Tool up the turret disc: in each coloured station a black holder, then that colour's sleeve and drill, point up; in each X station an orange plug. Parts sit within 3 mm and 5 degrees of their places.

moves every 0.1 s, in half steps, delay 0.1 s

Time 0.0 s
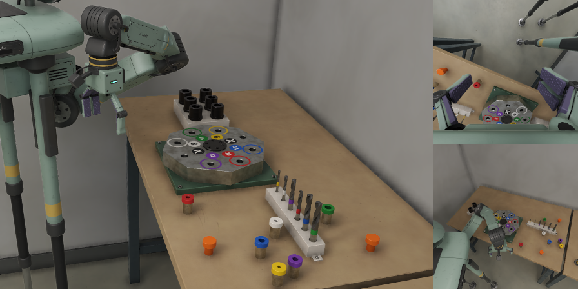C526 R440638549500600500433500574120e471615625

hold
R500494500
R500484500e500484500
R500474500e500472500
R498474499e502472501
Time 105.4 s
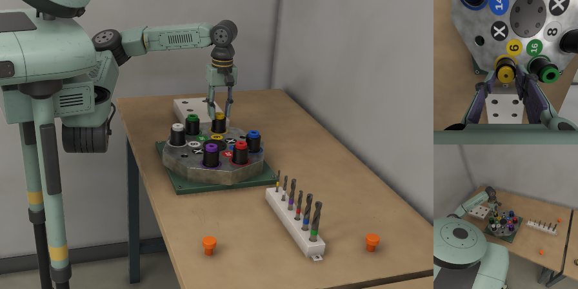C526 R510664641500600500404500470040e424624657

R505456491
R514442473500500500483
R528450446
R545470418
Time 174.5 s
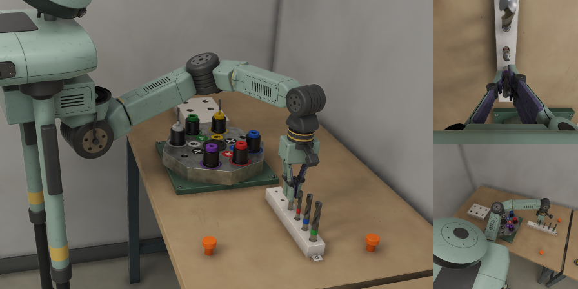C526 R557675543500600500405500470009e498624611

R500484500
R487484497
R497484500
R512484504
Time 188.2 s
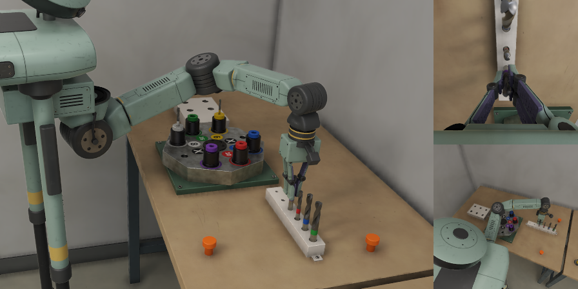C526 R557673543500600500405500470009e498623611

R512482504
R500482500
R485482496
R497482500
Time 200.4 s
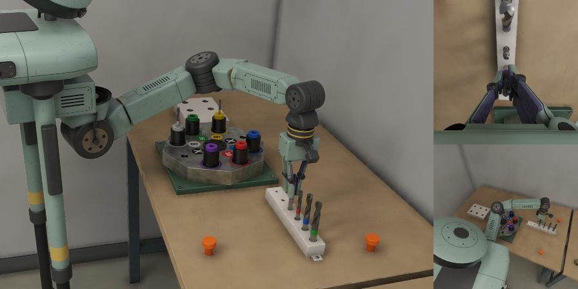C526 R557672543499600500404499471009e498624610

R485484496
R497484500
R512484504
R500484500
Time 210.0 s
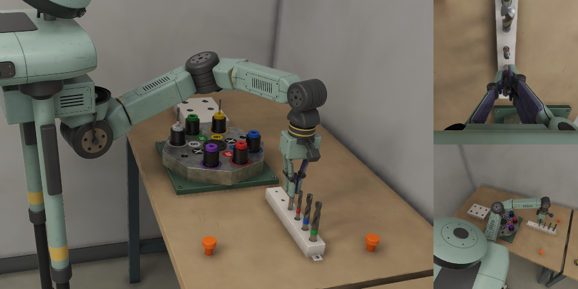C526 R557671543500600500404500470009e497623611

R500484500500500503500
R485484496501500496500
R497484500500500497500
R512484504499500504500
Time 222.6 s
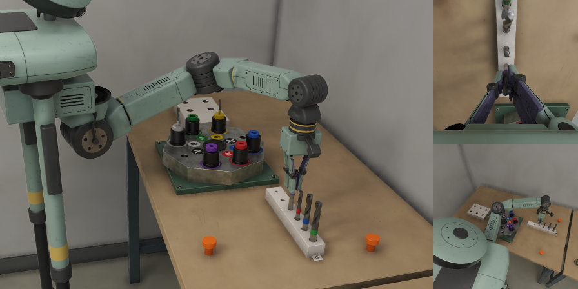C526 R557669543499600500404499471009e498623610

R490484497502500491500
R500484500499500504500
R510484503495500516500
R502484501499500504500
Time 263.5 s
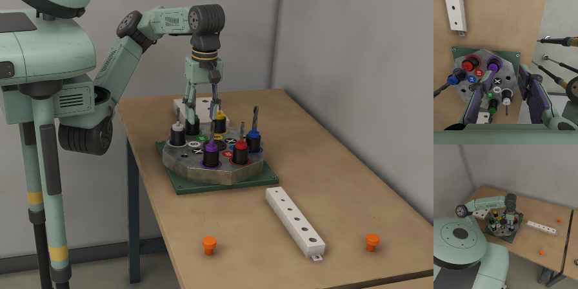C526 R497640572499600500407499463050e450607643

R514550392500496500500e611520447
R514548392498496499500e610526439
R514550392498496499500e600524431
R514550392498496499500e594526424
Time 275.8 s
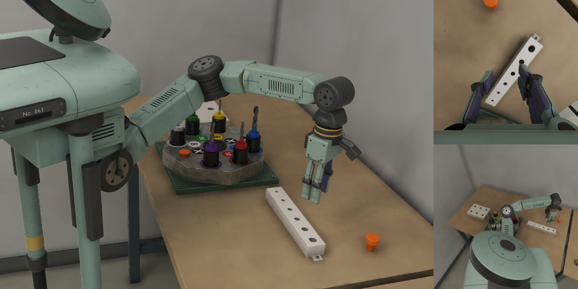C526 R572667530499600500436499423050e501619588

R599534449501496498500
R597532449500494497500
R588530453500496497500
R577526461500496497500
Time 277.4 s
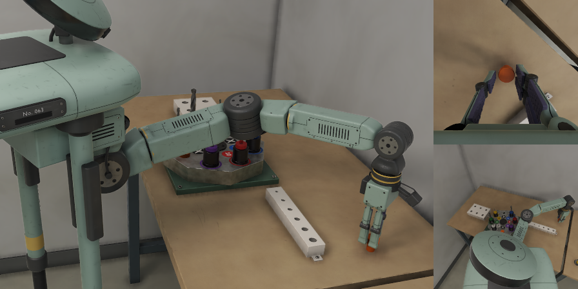C526 R602684515500600500439500421035e523632559

hold
hold
hold
hold
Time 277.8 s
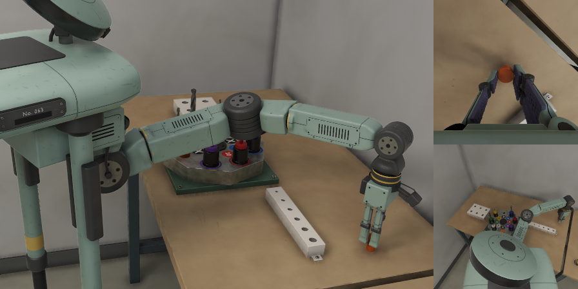C526 R602684515500600500439500421030e523632559

R497480510
R493460522
R486450543
R479456562
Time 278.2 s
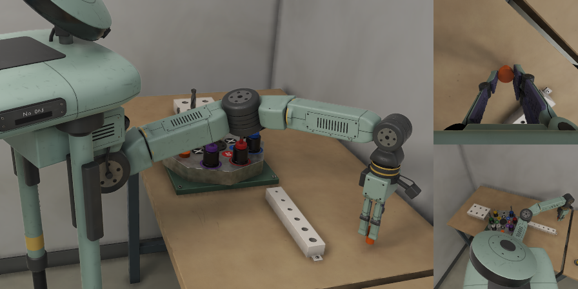C526 R601679518501600500439500421030e522630561

R472464587
R465468602
R461474607
R460474611
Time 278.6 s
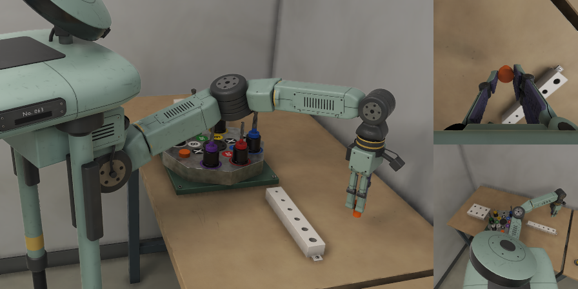C526 R595672536501600500439501421030e515626573

R459476610
R458480607
R457480609
R457482606
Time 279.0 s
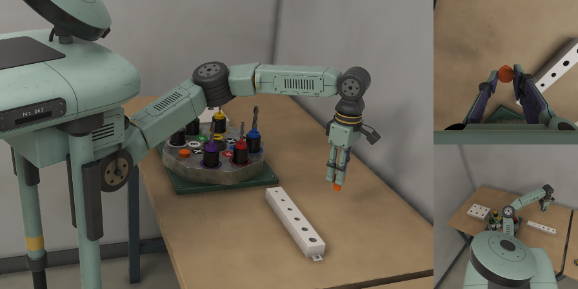C526 R586667559501600500439500421030e504623588

R454482604
R451484607
R450484606
R447486606
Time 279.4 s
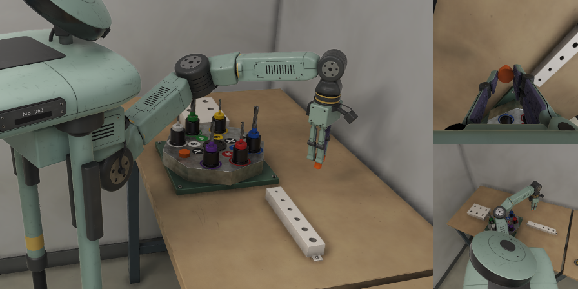C526 R575663584501600500439500421030e488622600

R444486603
R443488598
R440490595
R434492596
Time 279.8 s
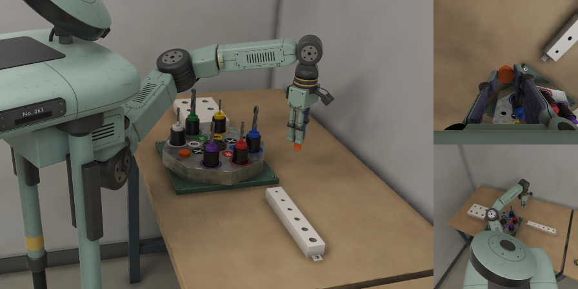C526 R565661602501600500439500421030e478621606

R428496594
R423498587
R418502578
R411506570
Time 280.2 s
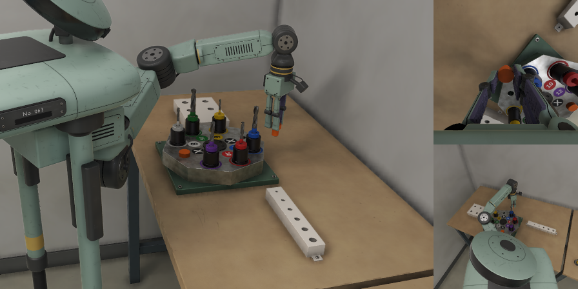C526 R547660622501600500439501421030e460622613

R412512553
R419520535
R439530518
R464534507
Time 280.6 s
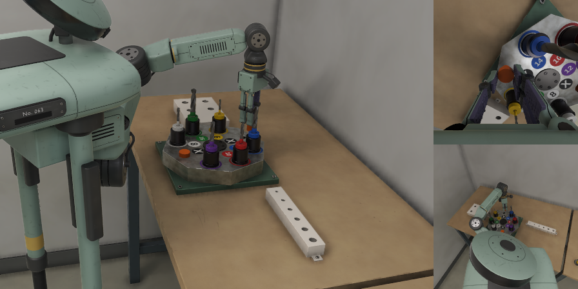C526 R531664631501600500439501421030e444625616

R483524502
hold
hold
hold
R500504500
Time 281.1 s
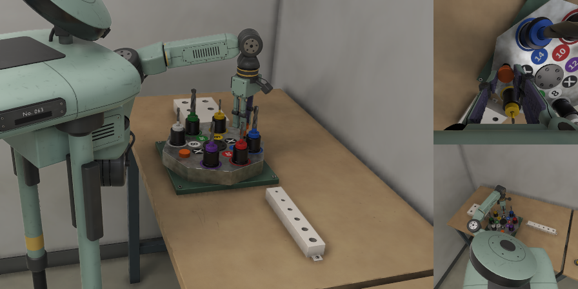C526 R529667631500600500439500421030e442626617

R498508499
R498514499
R500516500
R500524500
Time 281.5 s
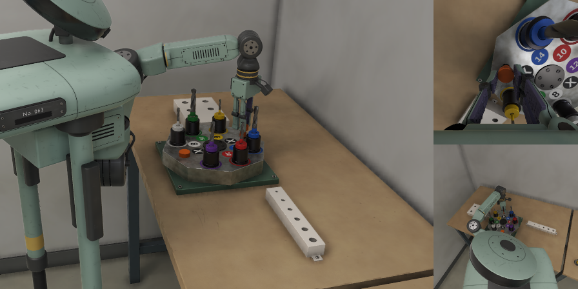C526 R529669631500600500439500421030e441627617

R500530500
R500540500
R500540500
R500532500
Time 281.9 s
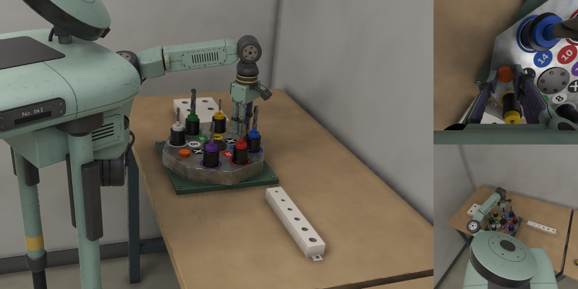C526 R529673631501600501439501421030e441629618

hold
hold
R500510500
R500504500499498502510
R500502500
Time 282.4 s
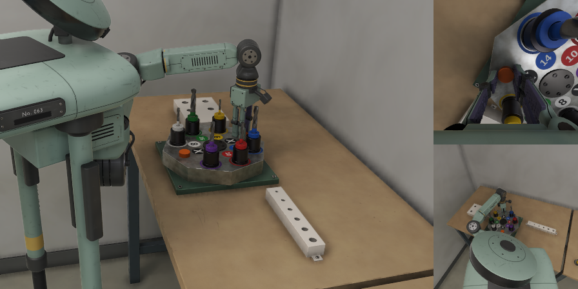C526 R529675631501600501439501421030e440630618

R500502500499500502500
hold
R500496500
R500478500
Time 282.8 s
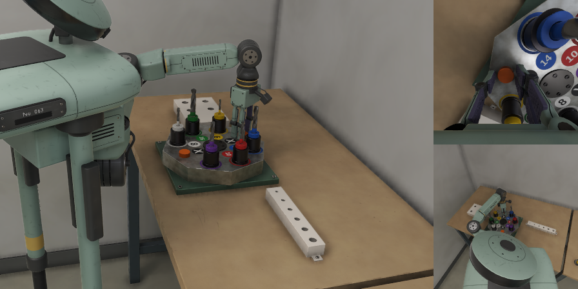C526 R529675631500600500439500420040e441630618

R500452500
R500422500
R500402500
R500392500
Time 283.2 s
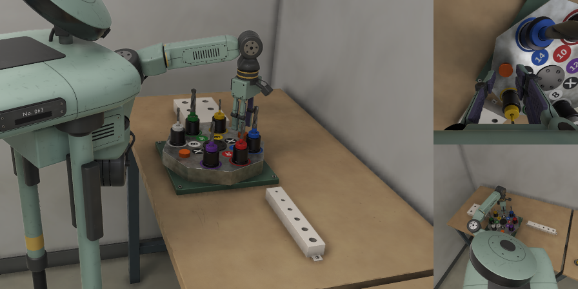C526 R529664631500600500440500420040e443623616

R500388500
R500388500
R500394500
R500414500
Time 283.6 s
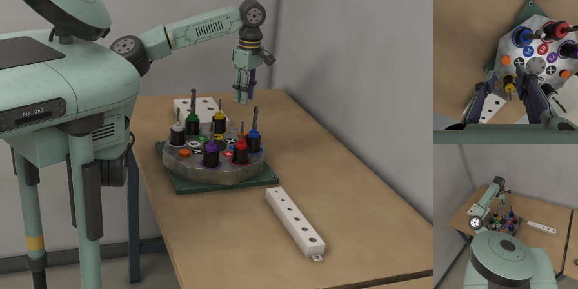C526 R529640631500600500439500420040e448612611

R500436500
R500468500
hold
hold
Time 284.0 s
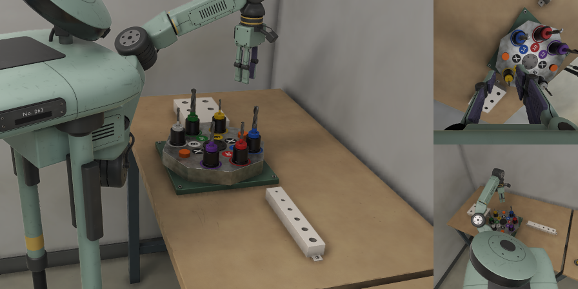C526 R529629630500600500439500420040e451608608

hold
hold
hold
hold
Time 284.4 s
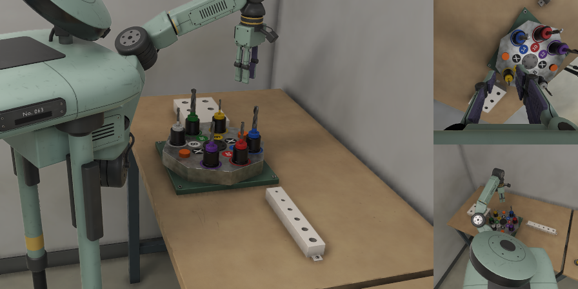C526 R529629630500600500439500420040e451608608

hold
hold
hold
hold
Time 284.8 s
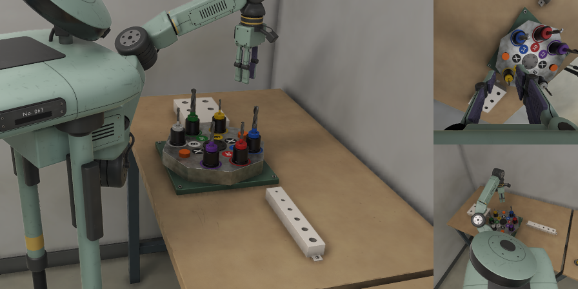C526 R529629630500600500439500420040e451608608

done
